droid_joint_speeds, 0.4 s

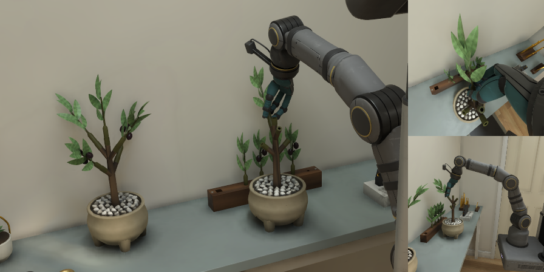R joints -20 17 -24 62 1 82 74, 538 30 259, 13 49 -86, 37 -83 -41, 4, tips 13 30 104, 18 45 105, 3 48 105. Torso joints 383. Base. Camera -599 711 728, 85 -38 -36, -44 -90 -7

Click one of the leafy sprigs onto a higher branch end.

[0.01, -0.02, 0.01, 0.05, 0.03, -0.03, -0.05, 1.00, -0.002, -0.025, 0.008, 0.003, 0.017, 0.005, -0.002, 0.012, 0.004, 0.000, 0.000, 0.000, 0.000]
